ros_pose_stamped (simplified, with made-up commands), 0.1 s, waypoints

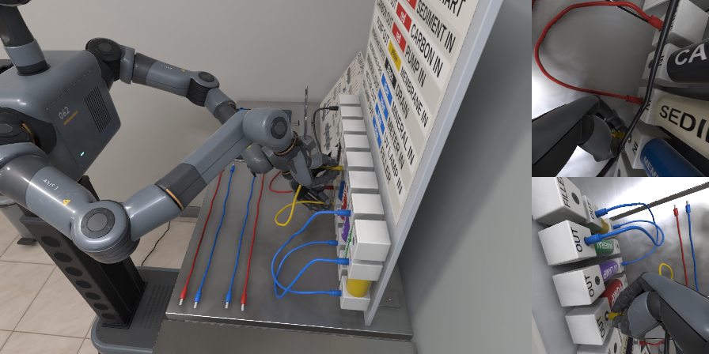R 745 -54 276, 79 54 -29, -14 -30 -94, 3, tips 15 37 123, 24 55 125, 6 58 126, -12 44 119. L 755 26 74, 82 -45 -35, 19 -36 91, 0, tips 10 -40 122, 25 -59 126, 6 -54 125, -13 -48 121. Base. Camera 664 -667 791, -10 74 -67, 99 11 -3
right_pose: {position: {x: 0.7445, y: -0.0545, z: 0.2756}, orientation: {x: -0.739, y: 0.314, z: -0.322, w: 0.501}}
right_gripper: {position: 0.0033}
right_thumb: {thumb_x: 0.0145, thumb_y: 0.0368, thumb_z: 0.1229}
right_index: {index_x: 0.0242, index_y: 0.0553, index_z: 0.1252}
right_middle: {middle_x: 0.0056, middle_y: 0.0579, middle_z: 0.1264}
right_ring: {ring_x: -0.0124, ring_y: 0.0445, ring_z: 0.1193}
left_pose: {position: {x: 0.7548, y: 0.0263, z: 0.0736}, orientation: {x: 0.749, y: 0.335, z: 0.347, w: 0.454}}
left_gripper: {position: 0.0000}
left_thumb: {thumb_x: 0.0103, thumb_y: -0.0404, thumb_z: 0.1217}
left_index: {index_x: 0.0245, index_y: -0.0588, index_z: 0.1262}
left_middle: {middle_x: 0.0056, middle_y: -0.0540, middle_z: 0.1247}
left_ring: {ring_x: -0.0127, ring_y: -0.0482, ring_z: 0.1213}
base: {forward: 0.0000, left: 0.0000, turn_left: 0.000}

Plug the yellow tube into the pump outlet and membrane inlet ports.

right_pose: {position: {x: 0.7495, y: -0.0542, z: 0.2731}, orientation: {x: -0.740, y: 0.317, z: -0.316, w: 0.501}}
right_gripper: {position: 0.0000}
right_thumb: {thumb_x: 0.0213, thumb_y: 0.0675, thumb_z: 0.1080}
right_index: {index_x: 0.0222, index_y: 0.0351, index_z: 0.1160}
right_middle: {middle_x: 0.0056, middle_y: 0.0428, middle_z: 0.1192}
right_ring: {ring_x: -0.0126, ring_y: 0.0450, ring_z: 0.1192}
left_pose: {position: {x: 0.7674, y: 0.0279, z: 0.0766}, orientation: {x: 0.748, y: 0.334, z: 0.350, w: 0.454}}
left_thumb: {thumb_x: 0.0204, thumb_y: -0.0679, thumb_z: 0.1093}
left_index: {index_x: 0.0225, index_y: -0.0346, index_z: 0.1159}
left_middle: {middle_x: 0.0056, middle_y: -0.0447, middle_z: 0.1199}
left_ring: {ring_x: -0.0128, ring_y: -0.0485, ring_z: 0.1213}
base: {forward: 0.0002, left: 0.0000, turn_left: 0.001}
